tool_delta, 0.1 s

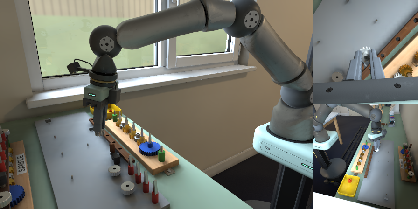R -156 249 535, -16 99 3, 20 1 98, 12. Camera 1143, 0 33 94, 100 0 0

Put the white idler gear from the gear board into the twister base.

R485541479494499532488
